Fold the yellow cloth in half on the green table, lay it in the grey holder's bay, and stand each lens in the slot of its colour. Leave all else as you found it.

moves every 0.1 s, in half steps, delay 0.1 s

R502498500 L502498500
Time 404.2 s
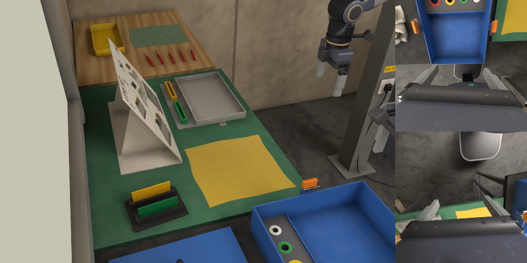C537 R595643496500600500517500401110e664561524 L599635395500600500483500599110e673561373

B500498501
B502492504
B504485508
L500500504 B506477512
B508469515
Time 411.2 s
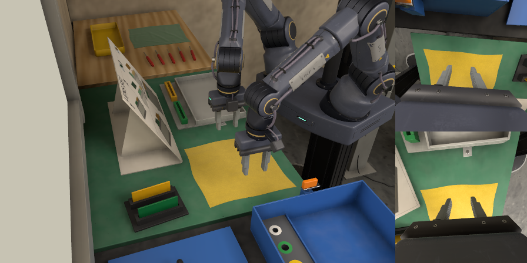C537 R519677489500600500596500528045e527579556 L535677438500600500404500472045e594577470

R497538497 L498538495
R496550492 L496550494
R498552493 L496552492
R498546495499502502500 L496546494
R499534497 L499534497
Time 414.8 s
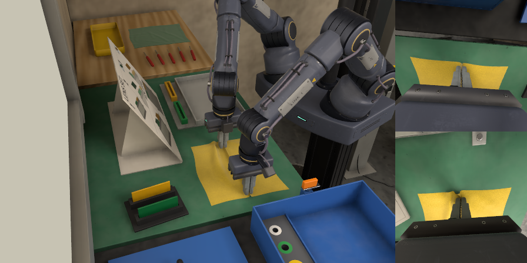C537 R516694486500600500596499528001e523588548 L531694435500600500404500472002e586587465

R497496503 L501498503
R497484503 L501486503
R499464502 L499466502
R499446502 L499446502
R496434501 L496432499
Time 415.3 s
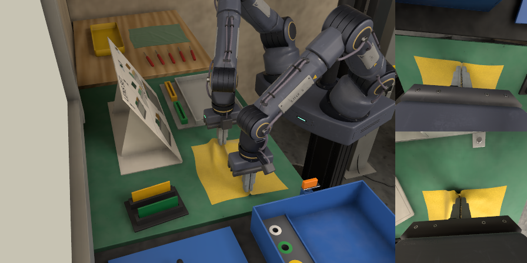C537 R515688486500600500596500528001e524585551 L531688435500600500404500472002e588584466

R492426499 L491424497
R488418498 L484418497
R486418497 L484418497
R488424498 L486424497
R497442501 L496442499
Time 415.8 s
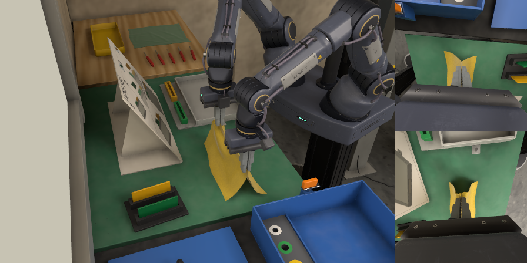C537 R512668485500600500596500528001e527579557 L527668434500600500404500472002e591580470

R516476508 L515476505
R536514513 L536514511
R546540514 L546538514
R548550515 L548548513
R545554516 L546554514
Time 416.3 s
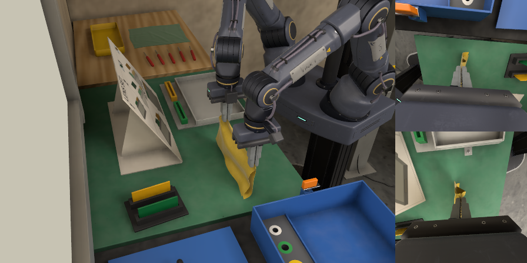C537 R520671488500600500596500528001e529577557 L535671436500600500404500472002e596576470

R545554516 L546554514
R545552516 L544552513
R546550514 L544550513
R540546514 L542544513
R538540513 L540540512
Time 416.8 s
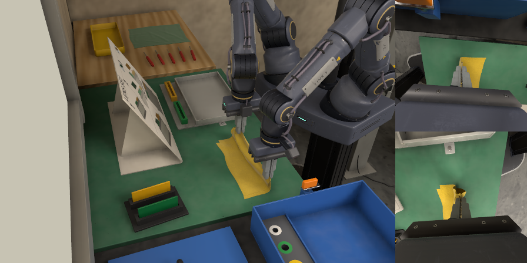C537 R532685491500600500596500528001e531578553 L547685439500600500404500472002e599575469

R536536513 L536536513
R534534512 L534534512
R526526509 L526524509
R518518509500500500533 L519518507500500500533
R509510505 L509512505
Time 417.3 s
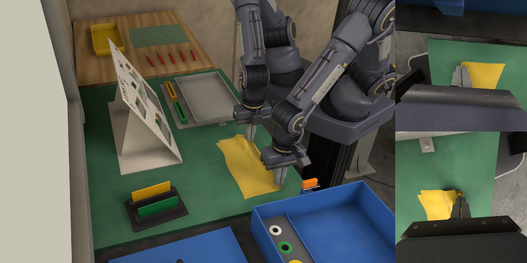C537 R540693493500600500596500528001e533579549 L555693442500600500404500472002e600575468

hold
L501500503
L501498503
hold
R502500501
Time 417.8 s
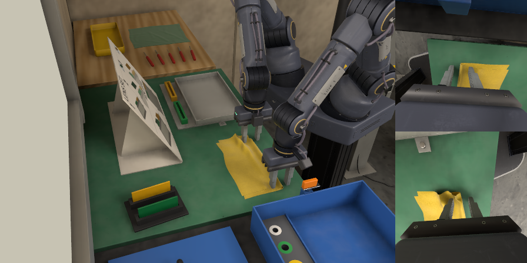C537 R540694493500600500596500528034e534580549 L555694442500600500404500472035e600576468

hold
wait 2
R501488503499500502505 L501488503500500500505
R503478503499500502513 L503478503500500500513
R505468504 L504468501
R503466503500500500515 L504464501500500500515
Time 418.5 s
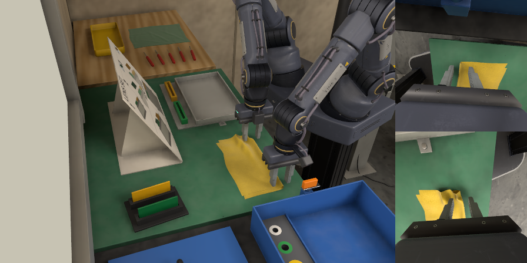C537 R540690493499600500596501528034e535578551 L555690442500600500404500472040e602574469

R503472503 L503472503
R501482503 L501482503
L501492503
hold
L501500503
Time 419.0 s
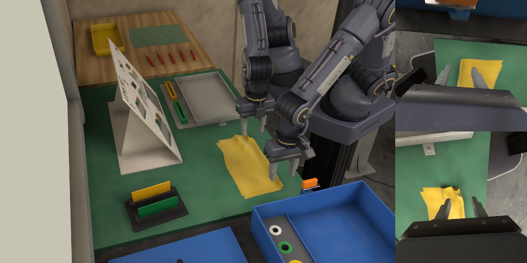C537 R541686494499600500596501528049e535576553 L556686442500600500404500472050e604572470

hold
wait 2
R492514504500502500500 L494512504500502500500
R486528504500504500500 L488526504500504500500
R486534504 L488534504
R492530504500502500484 L492530504498502499484
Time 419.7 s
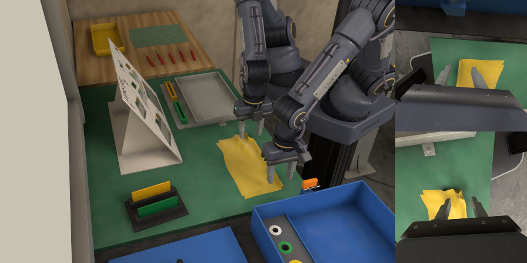C537 R538691494500600500596500526049e534578551 L554691442500600501403500474050e600575469

R497518503 L497518503
R497508501498502499466 L497508501499500502466
R496502501 L496502501
R497500501500500500490 L497500501500500500460
R497498501500500500492 L497498501500500500464
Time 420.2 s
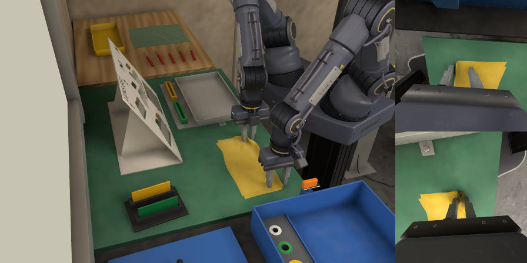C537 R537694494500600500597500525015e533580549 L552694442500600500403500474021e598576468

R497498501500500500492 L497498501
R497498501500500500492
R499498502500500500490
R502498501500500500490
R502498501500500500489
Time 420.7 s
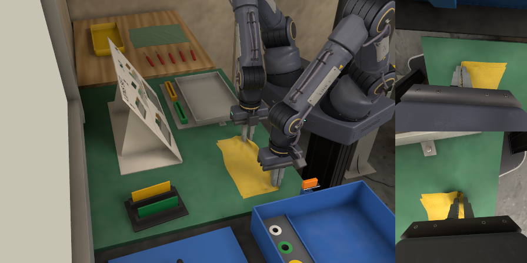C537 R537693494500600500597500525010e533580550 L552694442500600500403500474002e598577468

hold
R499500502
hold
hold
hold
hold
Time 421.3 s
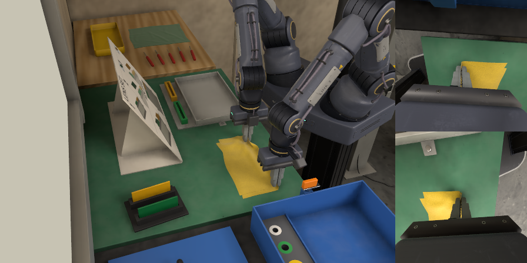C537 R537694494500600500597500525002e532580549 L552694442500600500403500474002e598577468

R501496503 L499496502
R499486502 L497486501
R496474501 L494472500
R489452500 L489450500
R484434503 L484432503e524482511
R480418510 L480418510
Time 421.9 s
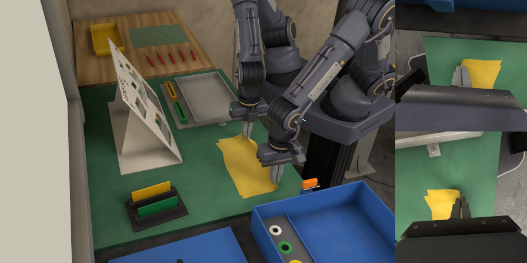C537 R535686493500600500597500525002e533576555 L550686442500600500403500474002e602573470

R477414517 L478414515
R474414527 L475414527
R472422537 L474420537
R469428551 L469428551
R469440563 L467440563
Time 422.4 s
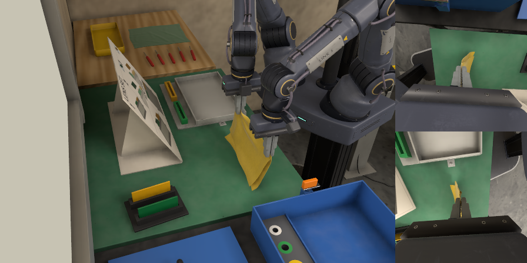C537 R528665500500600500597500525002e534569571 L543665448500600500403500474002e607568477

R466450579500498500500 L464450578
R463460587 L461460586
R458470589 L458472589
R453480592 L455480592500498500500
R450490595 L450490595
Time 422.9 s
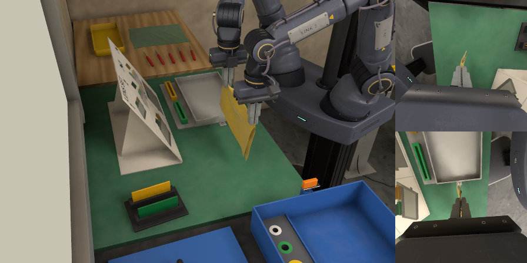C537 R517654521500600499597500526002e539564592 L533654469500600500403500474002e603566486

R447496596502498501500 L447496596
R447500596 L445500595
R448502594 L446502593
R445502595 L445502595
R446500593 L447502591500498500500
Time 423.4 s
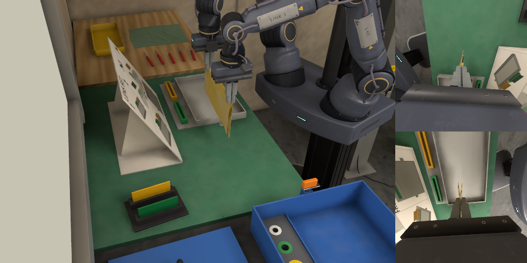C537 R503653546500600500596500527002e545562605 L518654494500600500404500473002e591569496

R446500593 L446502593
R445502595 L445502595
R449502590499498502500 L449502590
R451506585 L451506585
R464520566 L464522566
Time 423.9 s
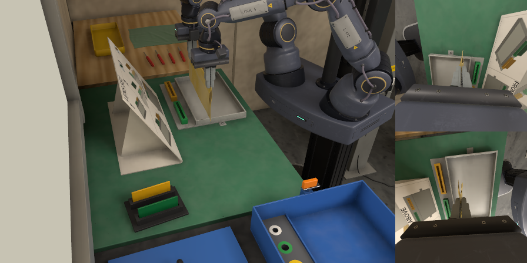C537 R488654571500600499596500528002e548562611 L503654519501600499404501472002e577577509

R479536541502500501500 L478538543
R502548520 L502548520
R519554511 L519554511
R536550511 L537550509
R548544513 L548544513e515484493
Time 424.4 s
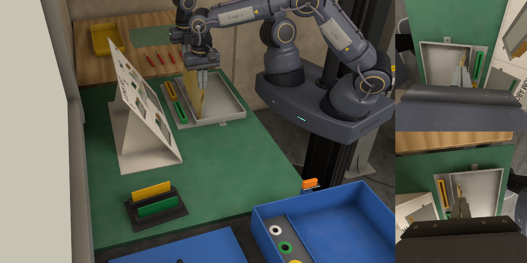C537 R486666579500600500596500528002e545563610 L501666528501600500404500472002e574580513

R554538515 L554538515e519482494
R557538514 L557538514
R557542514 L557542514
R554544515 L553544512
R548542513 L548544513
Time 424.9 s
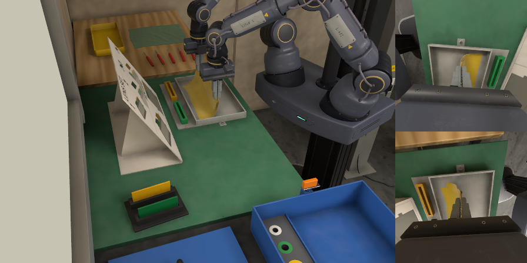C537 R500678583500600500596500528002e547563611 L515678532500600500404500472002e579576513

R545542512 L542542513
R539540510 L539540510
R533540509 L535540508
R525532507 L528534506
R520524505500500500528 L520524505502498501528
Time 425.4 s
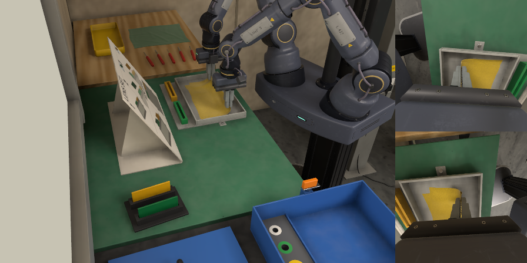C537 R510689586500600500596500528002e543564610 L525689535500600500404500472002e578576516

R512512502 L512512502
R506504500 L504504499500500500500
R503500499
hold
L502498501
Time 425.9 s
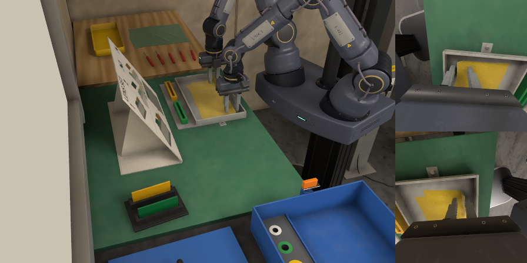C537 R512692587500600500596500528030e542564609 L527692535500600500404500472030e578577516

hold
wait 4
R503498497 L503500497
hold
hold
hold
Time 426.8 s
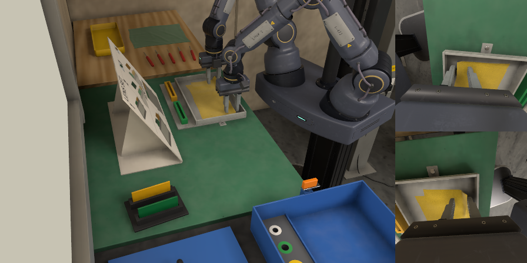C537 R512691586500600500596500528030e542564609 L527692535500600500404500472030e578577516

R500490500 L500490500
R498478499 L498478499
R492458497 L493458495
R491446497500500500504 L489446490499502502500
R490444499 L481444474497508501500
R495450502500500500511 L476452453495514502500
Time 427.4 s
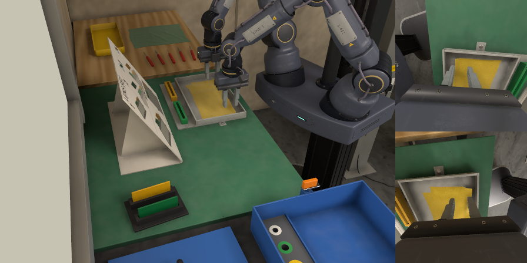C537 R510682586500600500596500528030e551562613 L524683533500600500404500473030e582573514

R499460508 L467462427490524505500
R504472512500500500519 L461474406487532506500
R505478515 L459480394487536506500
R505480517500500500507 L458482390487536506500
R507480517 L460482392487536506500
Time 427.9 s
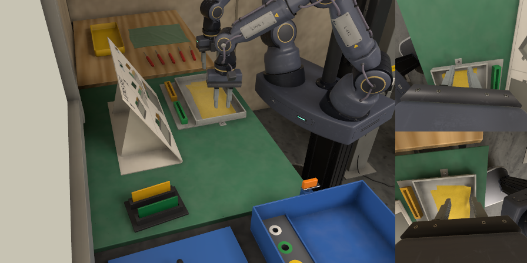C537 R509674589500600500596500528055e560561616 L514675511494599491400494499030e582573503

R509480516500500500508 L460482392485536507500
R509480516 L458484390485538507500
R507482515502500501508 L459486394487538508500
R507482517 L457490394487536508500
R507482515500500500508 L458492396487536508500e492524444
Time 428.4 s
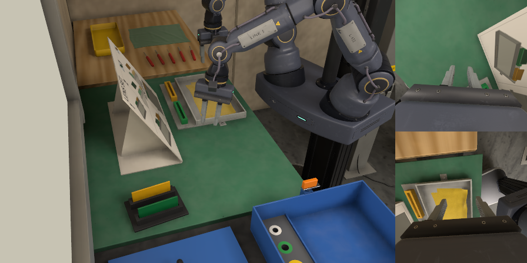C537 R511669593500600500596500528072e567561618 L503671482484597483406490533030e581577491

R507484517 L458496392485538505500
R507486515500500500508 L459500394485536507500
R507488515 L458504396487536508500
R507488515500500500507 L460506397487536508500
R507488517 L458506392487538508500
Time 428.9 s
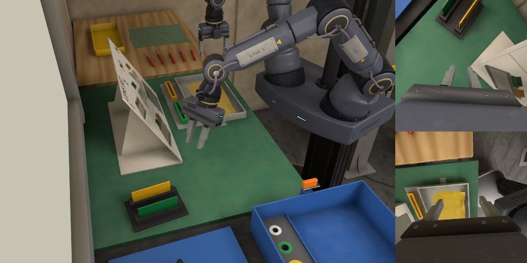C537 R512666597500600500596500528094e572561620 L491671454471593478424491564030e579586476

R507488517500500500508 L458508398487538508500
R507490517 L458508398487536508500
R507490515500500500505 L459508401487536508500
R506490513 L463506413487532506500
R504490512 L469506425490528505500
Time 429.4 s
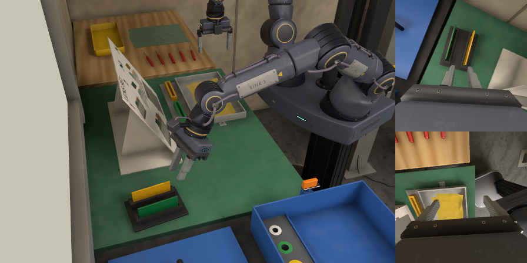C537 R513663602500600499596500528107e577561621 L479674427459589479450497586030e575603462

R503494510 L479504452492518504500
R504496506 L488502468494510504500
L496500488497506503500
R504500501
L501500503
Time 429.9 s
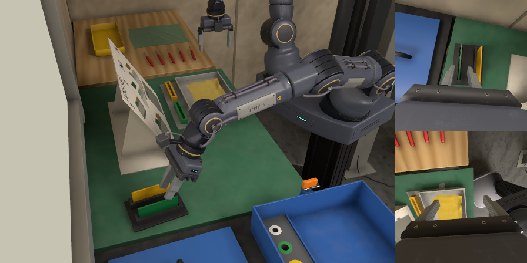C537 R514662603500600499596500528107e578561621 L475675417454587480461500592030e573611459

hold
hold
L502498501
R501500498502500501495
R498506495
R491512488500500500475
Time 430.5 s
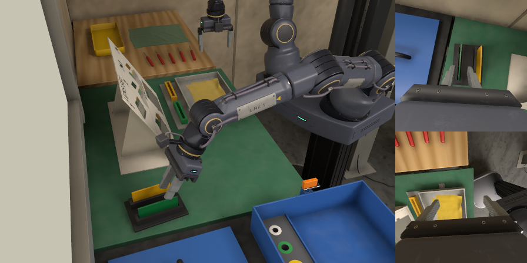C537 R513663603500600500596500528107e577561621 L475675417454587480461500592030e573611459

R481524476
R471536467500500500462
R464548458
R462552453499500502463
R460554450
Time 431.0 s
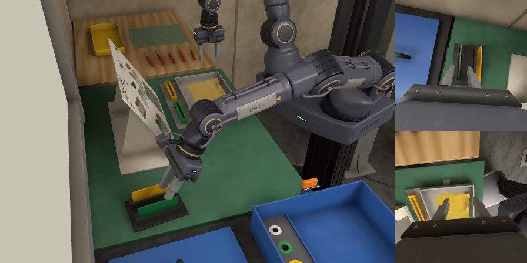C537 R505673593500600500596500528043e558561616 L475675417454587480461500592030e573611459

R460554452499500502477
R466554458
R475552470
R485550482
R493542491
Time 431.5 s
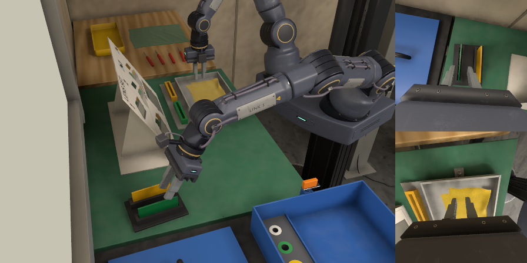C537 R497688584500600500596500528020e537566607 L475675417454587480461500592030e573611459

R499530496
R503518499
R502508501
hold
hold
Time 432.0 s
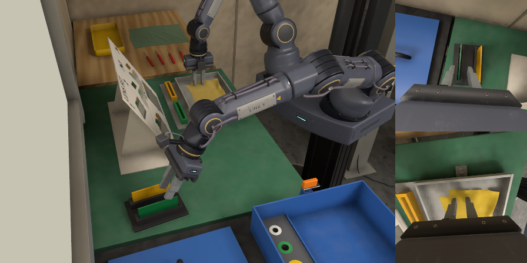C537 R496693583500600500596500528020e533568605 L475675417454587480461500592030e573611459

hold
R499500497500498500500
R496500494
R493500491500496500500
R489500488500494500500
R488500487500494500500
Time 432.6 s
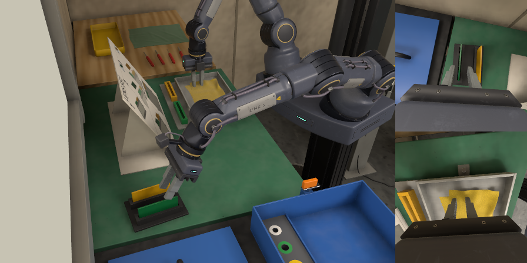C537 R495693582500600500595500530020e532568604 L475675417454587480461500592030e573611459

R486500485500494500500
R488500487500494500500
R491500488500494500500
R496500494
hold
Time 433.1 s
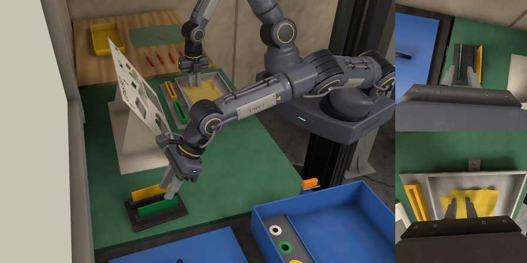C537 R492693579500600500594500535020e529569603 L475675417454587480461500592030e573611459

hold
hold
R502492501
R499484502500500500493
R494482506
R488484515500500500486
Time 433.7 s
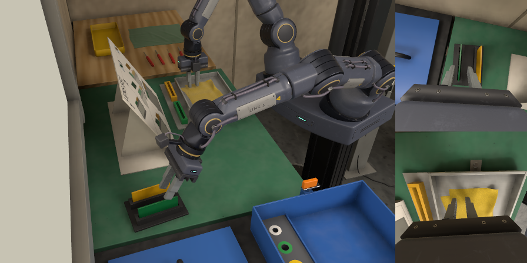C537 R491690579500600500594500535020e531569604 L475675417454587480461500592030e573611459

R482492521
R481498523500500500494
R487508519
R492512510
R499514504
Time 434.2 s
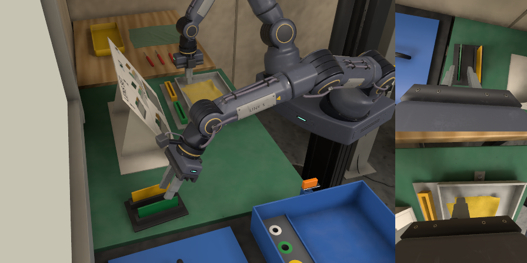C537 R486691584500600500594500535000e529570605 L475675417454587480461500592030e573611459

R501514503
hold
hold
hold
hold
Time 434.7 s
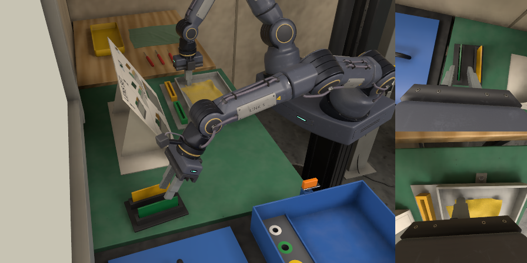C537 R486693584500600500594500535000e528571605 L475675417454587480461500592030e573611459

hold
R499500497
R495500496
R490500492
R486500491
R485500488
R487500489
